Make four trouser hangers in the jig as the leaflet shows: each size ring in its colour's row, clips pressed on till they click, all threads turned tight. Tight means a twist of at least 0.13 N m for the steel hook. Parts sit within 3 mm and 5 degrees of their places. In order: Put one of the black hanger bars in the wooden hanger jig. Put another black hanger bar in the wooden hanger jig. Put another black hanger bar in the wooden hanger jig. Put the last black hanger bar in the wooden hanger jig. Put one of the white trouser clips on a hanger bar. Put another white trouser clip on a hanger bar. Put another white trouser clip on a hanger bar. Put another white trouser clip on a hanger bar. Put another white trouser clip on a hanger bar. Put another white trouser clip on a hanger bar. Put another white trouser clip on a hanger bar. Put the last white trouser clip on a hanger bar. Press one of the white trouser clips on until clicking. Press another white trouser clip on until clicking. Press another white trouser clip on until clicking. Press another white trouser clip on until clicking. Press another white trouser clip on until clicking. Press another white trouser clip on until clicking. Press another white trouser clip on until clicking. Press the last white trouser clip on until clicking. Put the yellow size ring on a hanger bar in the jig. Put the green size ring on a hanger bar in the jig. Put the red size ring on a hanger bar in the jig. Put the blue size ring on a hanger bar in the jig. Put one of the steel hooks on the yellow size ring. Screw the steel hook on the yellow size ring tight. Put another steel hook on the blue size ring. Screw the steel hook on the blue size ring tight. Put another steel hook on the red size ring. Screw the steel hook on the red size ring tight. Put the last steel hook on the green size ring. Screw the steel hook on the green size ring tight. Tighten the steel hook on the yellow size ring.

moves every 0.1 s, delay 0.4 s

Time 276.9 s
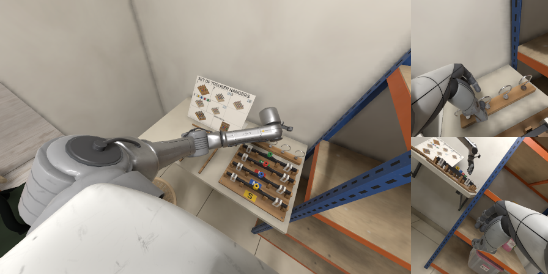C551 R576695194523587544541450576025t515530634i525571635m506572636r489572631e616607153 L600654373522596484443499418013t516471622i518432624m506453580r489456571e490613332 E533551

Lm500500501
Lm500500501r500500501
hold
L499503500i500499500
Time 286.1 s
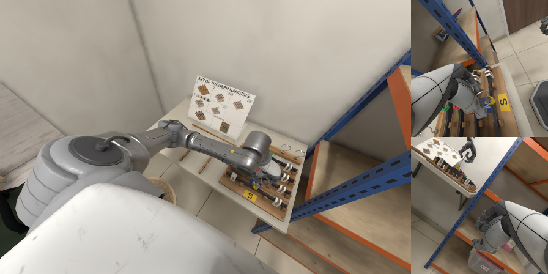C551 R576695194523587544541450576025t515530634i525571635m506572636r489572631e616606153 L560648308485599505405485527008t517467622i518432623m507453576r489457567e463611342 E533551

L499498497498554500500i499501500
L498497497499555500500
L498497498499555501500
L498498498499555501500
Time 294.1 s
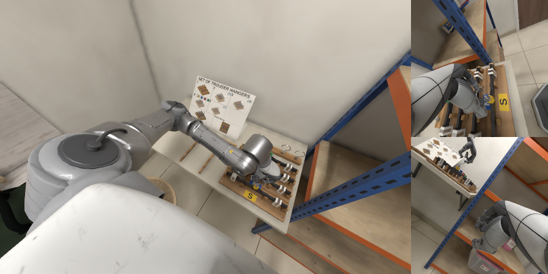C551 R576696194523587544541450577025t515530634i525571635m506572636r489572631e616607153 L560649307484599504403484520007t517466622i518433624m507453580r489457571e467595352 E533551

L498497498499560500500
L498497497499561500500
L498498497499562501500
L498498498499561501500
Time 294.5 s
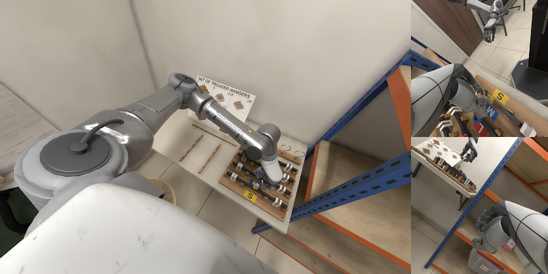C551 R576696194523587544541450576025t515530634i525571635m506572636r489572631e616607153 L561649308493599515455484588007t517466622i518433623m507453580r489457571e478572360 E533551

L498498499500561501500e539493482
L497499499501562501500
L497499499501556501500e530491484
L498499499500544501500
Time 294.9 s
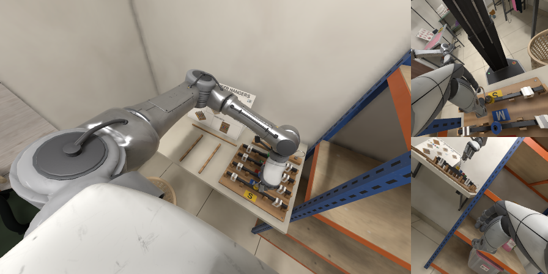C551 R576695194523587544541451577025t515530634i525571635m506572636r489572631e616606153 L561648307507599514540485590006t517465622i518433623m507453580r489457571e494567355 E533551

L498497500500524501500t500501500
L498495500501497500500
L499492499501472500500e492496506
L499488499500453500500i500500501
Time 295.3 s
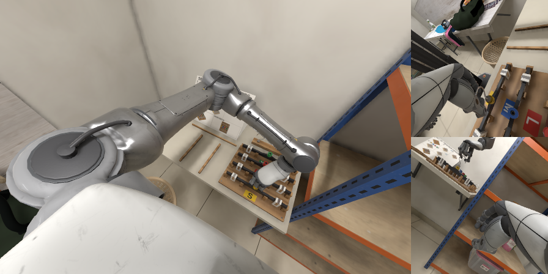C551 R576695194523587544541451576025t515530634i525571635m506572636r489572631e616606153 L560648307514599504594485532006t517465622i518433623m507453580r489457571e507564349 E533551

L500486500500443500500
L500488500500440500500e466500518
L500491500500440500500i500500499e463499518
L500495501499439499500e461499517
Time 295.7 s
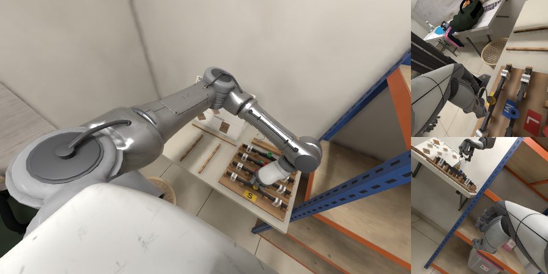C551 R576695194523587544541451577025t515530634i525571635m506572636r489572631e616606153 L560646307513599507588485545007t517466622i518433623m507453580r489457571e508563349 E533551

L499499501499439499500e460501515
L499499501500439499500
L499499501500440499500e462515508
L498499500499441498500
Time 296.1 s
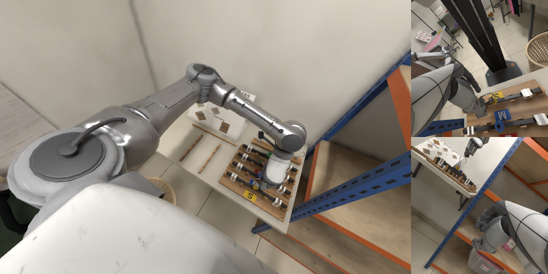C551 R576695194523587544541450577025t515530634i525571635m506572636r489572631e616606153 L561641307502599516521484596007t517466622i518433624m507453580r489457571e495562356 E533551

L498499500500441498500
L498499500500441498500
L499501500501440498500
L499502500501439499500
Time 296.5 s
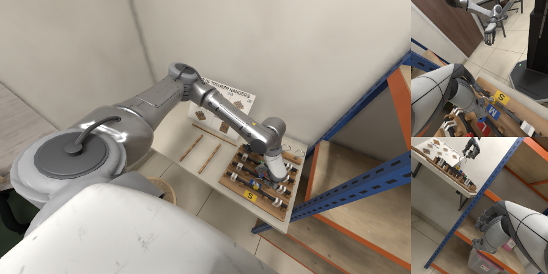C551 R576695194523587544541451577025t515530634i525571635m506572636r489572631e616606153 L561641308489599512439483577007t517466622i518433623m507453580r489457571e479564361 E533551

L499506500501444499500
L498515500501455499500
L498519500501474499500
L498512500501501500500
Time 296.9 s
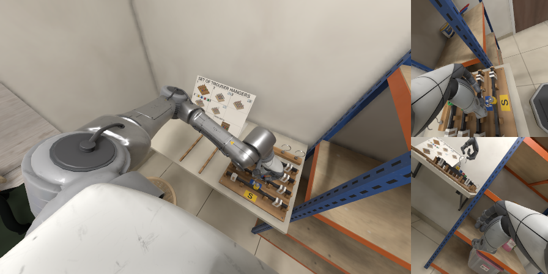C551 R576695194523587544541451577025t515530634i525571635m506572636r489572631e616606153 L560642307484599500401484502007t517466622i518433623m507453580r489457571e469583358 E533551

L499504499501526500500
L499500499501546500500e493463522
L499499499500557500500
L499498499499560500500
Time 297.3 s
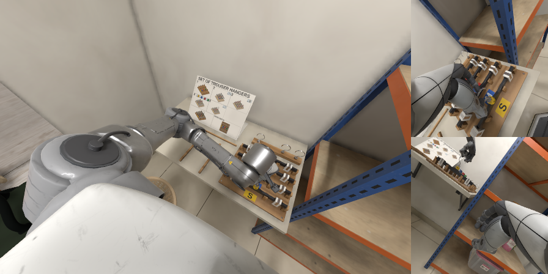C551 R576695194523587544541451577025t515530634i525571635m506572636r489572631e616606153 L560648308487599492413484452007t517466622i518433623m507453580r489457571e470601349 E533551

L500498499499560499500
L500498499498557499500
L499497499498556500500t500499500i500501501e542438504
L499497499499555500500
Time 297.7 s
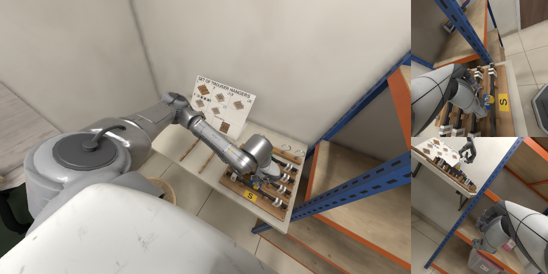C551 R576695194523587544541450577025t515530634i525571635m506572636r489572631e616606153 L560648307484599504403484518007t517466622i518433623m507453580r489457571e469588356 E533551

L499498499499555500500
L497498497499557501500
L497498497499560501500
L497498498500561501500i500500499e539502482
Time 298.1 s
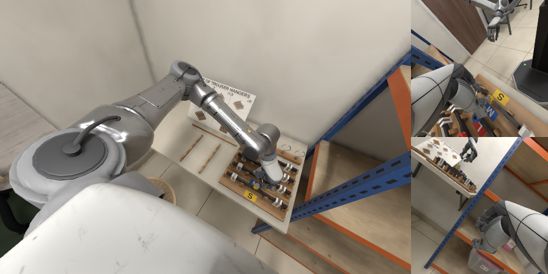C551 R576695194523587544541450577025t515530634i525571635m506572636r489572631e616607153 L561648308492599514449484585007t517466622i518433624m507453580r489457571e480563361 E533551

L498498498500561501500
L498499498500561501500e536496480
L497499499500560501500
L497498500501550501500
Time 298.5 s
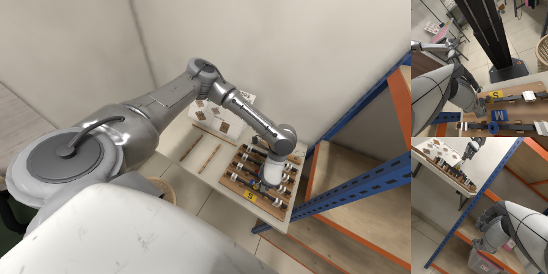C551 R576695194523587544541451577025t515530634i525571635m506572636r489572631e616606153 L561648307505599514530485594006t517465622i518433624m507453580r489457571e495559356 E533551

L498499499501537500500e517494489
L498499500501521500500t500501500
hold
hold
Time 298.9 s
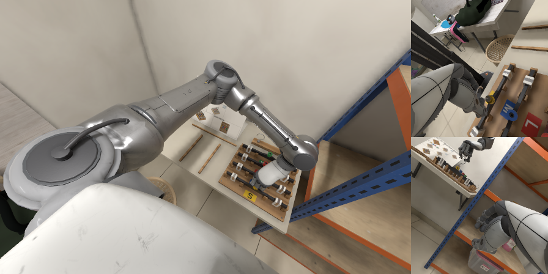C551 R576695194523587544541450576025t515530634i525571635m506572636r489572631e616607153 L560648307514599505591485538006t517465622i518433624m507453580r489457571e509558349 E533551

hold
L499496499500488500500
L499492499500473500500
L499489500500458500500e483498512
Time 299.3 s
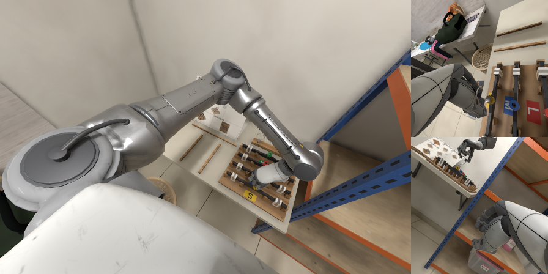C551 R576695194523587544541451577025t515530634i525571635m506572636r489572631e616607153 L560648307515599502598485513006t517465622i518433624m507453580r489457571e513556347 E533551

L500488500500447500500e475498516
L500488500500441500500e470497518
L500490500499439499500e466494519
L500493500499439499500
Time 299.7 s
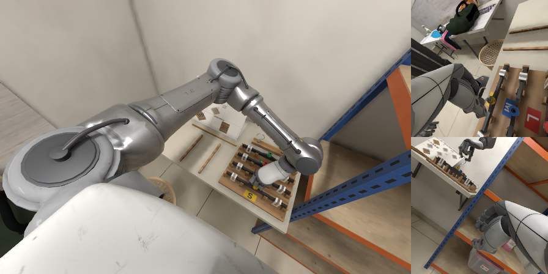C551 R576695194523587544541450576025t515530634i525571635m506572636r489572631e616606153 L560646307514599506591485539007t517466622i518433624m507453580r489457571e511556348 E533551

L500496500499440499500
L499499500500443499500
L499500501500446499500
L499500499499447499500e462526509
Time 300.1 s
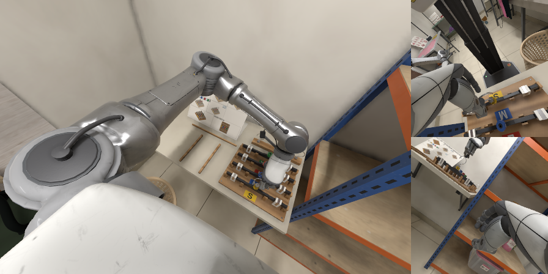C551 R576695194523587544541451577025t515530634i525571635m506572636r489572631e616606153 L561642307504599515529484594007t517466622i518433624m507453580r489457571e499554355 E533551

L498500499499447498500e454556505
L497500501500444498500
L497499502501441499500
L498500501501440499500
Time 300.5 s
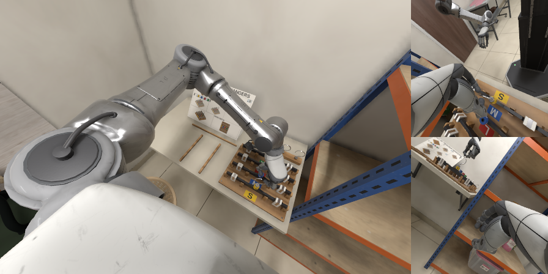C551 R576695194523587544541450577025t515530634i525571635m506572636r489572631e616606153 L561641308491599514450483585007t517466622i518433624m507453580r489457571e486552361 E533551

L499503500501439499500
L499509499501446499500
L499517500502458499500
L499517500
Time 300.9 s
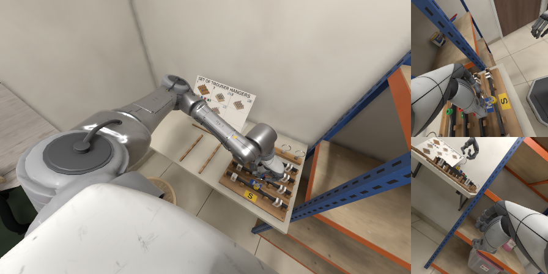C551 R577695194523587544541451577025t515530634i525571635m506572636r489572631e617606153 L560641308484599502403483520007t517466622i518433624m507453580r489457571e471574360 E533551

L498509499501507500500
L498502499501531500500
L499500499500548500500
L500500499500558500500e499449523
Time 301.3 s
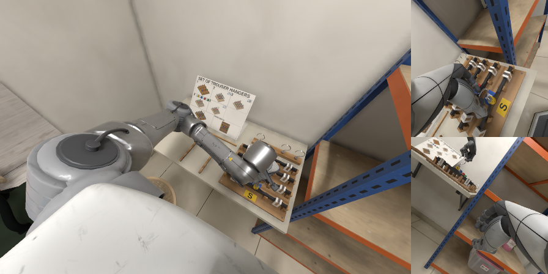C551 R576695194523587544541451577025t515530634i525571635m506572636r489572631e616606153 L560646308486599492413484452007t517466622i518433624m507453580r489457571e471595352 E533551

L500499499499561499500
L500498498499560499500
L499497498499556499500
L499497499499553500500
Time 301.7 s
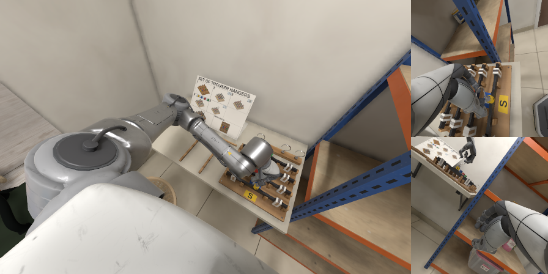C551 R576695194523587544541450577025t515530634i525571635m506572636r489572631e616606153 L560648307484599500401484500007t517466622i518433624m507453580r489457571e469589355 E533551

L499498499499553500500t500499500e541464493
L499498498499554500500
L498498497499556501500
L497498497499559501500
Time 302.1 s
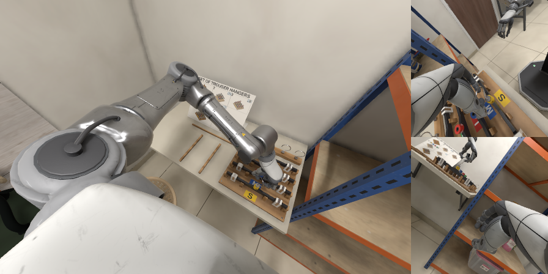C551 R576695194523587544541450577025t515530634i525571635m506572636r489572631e616606153 L560648307490599512435484574007t517466622i518433623m507453580r489457571e478564361 E533551

L498498498499561501500
L498499498500562501500e538501480
L498499498501562500500
L497498499501560500500e533495480
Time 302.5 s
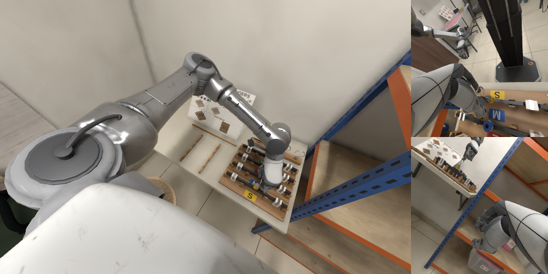C551 R576695194523587544541451577025t515530634i525571635m506572636r489572631e616606153 L561648308501599515508485598007t517465622i518433624m507453580r489457571e493556358 E533551

L497499499501550501500
L498499500501536501500
L498496500500510501500
L498493499500484501500e498496502
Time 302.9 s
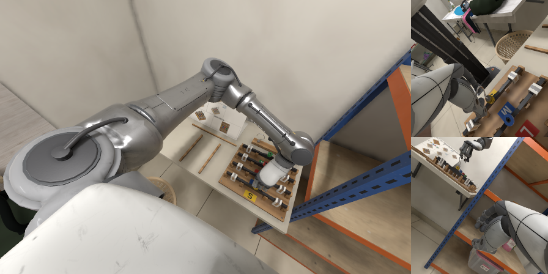C551 R576695194523587544541451577025t515530634i525571635m506572636r489572631e616606153 L561648307513599508582484556006t517465622i518433624m507453580r489457571e506557351 E533551

L499490499500461500500e488496509
L500487499501447500500e476497516
L500487500500441500500e469498519
L500489500500440499500e467494519
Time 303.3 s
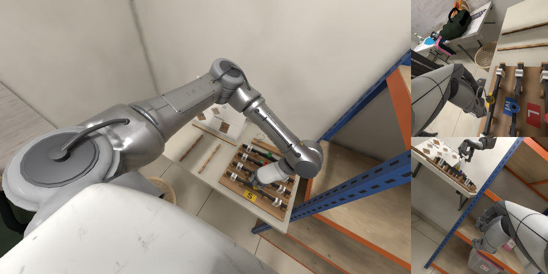C551 R576696194523587544541450576025t515530634i525571635m506572636r489572631e615607153 L560648307514599503596485525006t517465622i518433624m507453580r489457571e513556347 E533551

L499493500500439499500e465494518
L499497500499439499500e465493516
L499499501499443499500
L499500501499447499500
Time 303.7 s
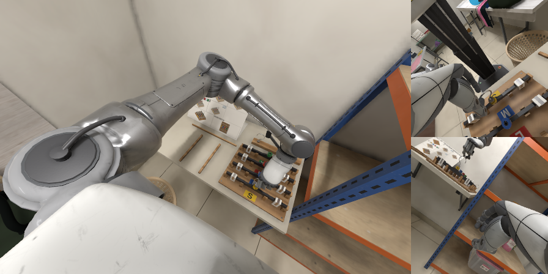C551 R576695194523587544541451577025t515530634i525571635m506572636r489572631e616607153 L561643307507599514552485584006t517465622i518433624m507453580r489457571e504554353 E533551

L499500499499449499500e467515510
L499499499499449499500e456549508
L498499500500447498500
L497499502501443498500e467563494
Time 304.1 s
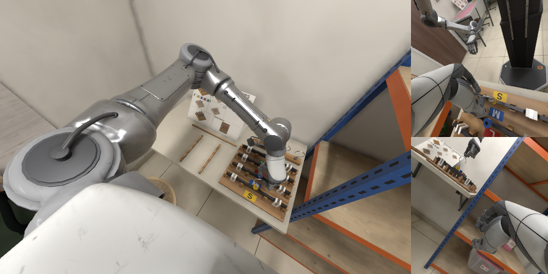C551 R576696194523587544541450577025t515530634i525571635m506572636r489572631e616607153 L561642308494599515470483594006t517465622i518433624m507453580r489457571e490550359 E533551

L498500501501440498500
L499502500501440499500
L499506500501443499500
L499515500501454499500
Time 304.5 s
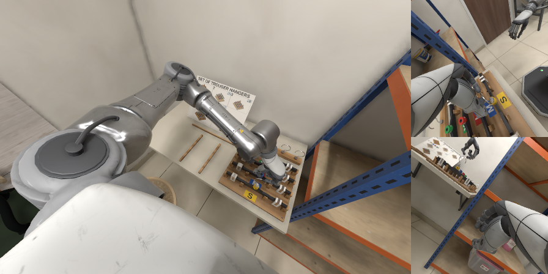C551 R576695194523587544541451577025t515530634i525571635m506572636r489572631e616606153 L561642308485599507413484546006t517465622i518433624m507453580r489457571e475564362 E533551

L498519500501471499500e507531483
L498512499502498500500e501506497
L498504499501524500500e495484509
L499500500500544500500e492465518
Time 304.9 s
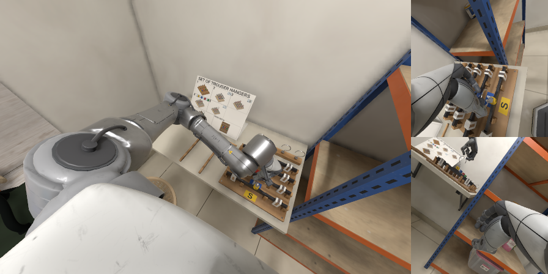C551 R576695194523587544541451577025t515530634i525571635m506572636r489572631e616606153 L560643308485599493407484466006t517465622i518433624m507453580r489457571e471588356 E533551

L499500499500556500500
L500498498500561499500
L500498498499560499500
L500498499498555500500t500501500
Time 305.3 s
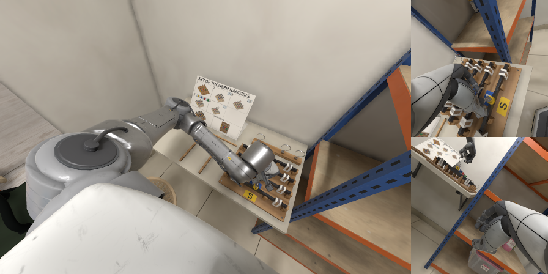C551 R576695194523587544541450577025t515530634i525571635m506572636r489572631e616606153 L560648307485599496405484473006t517465622i518433624m507453580r489457571e471592353 E533551

L499497499498552500500
L499497499499550500500
L499498499499551500500
L498498497499553500500
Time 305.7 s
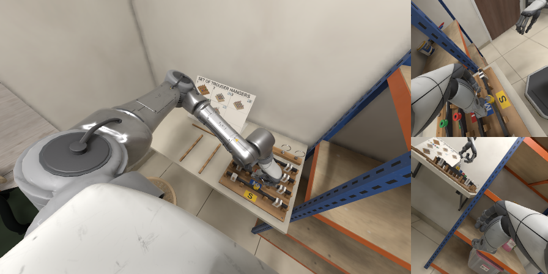C551 R576695194523587544541450577025t515530634i525571635m506572636r489572631e616607153 L561649307487599510418484555006t517465622i518433624m507453580r489457571e474571361 E533551

L497498497499557500500
L497498497500560501500
L497499497500561501500e539504480
L498499498500561501500t500499500i500500501
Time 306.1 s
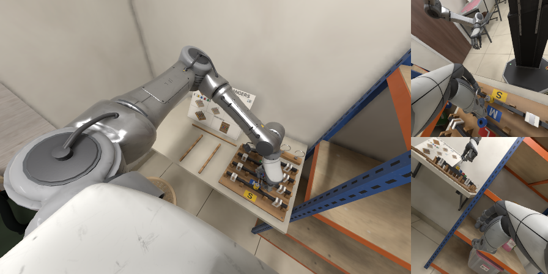C551 R576695194523587544541450576025t515530634i525571635m506572636r489572631e616607153 L561648308497599515478484596007t517466622i518433624m507453580r489457571e490552359 E533551

L498499498500561501500
L498498499501555501500i500501500e529497481
L497499499501544501500i500501499
L497499499501529501500
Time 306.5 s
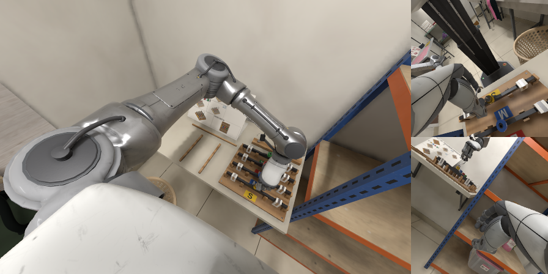C551 R576695194523587544541451577025t515530634i525571635m506572636r489572631e616606153 L561648307510599512559485579007t517466622i518433624m507453580r489457571e502555353 E533551

L498499499500514500500
L499499500500504500500t500501500
L498499500
hold
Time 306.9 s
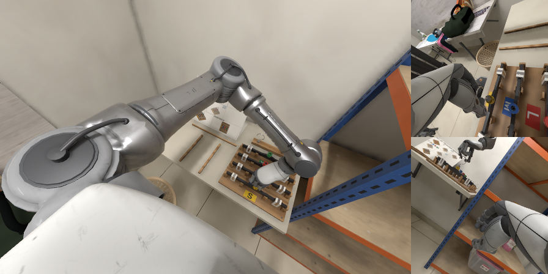C551 R576696194523587544541450576025t515530634i525571635m506572636r489572631e616607153 L560649307514599503597485520006t517465622i518433624m507453580r489457571e513555347 E533551

hold
Le497511501
Le492523503
Le489529503
Le492524501
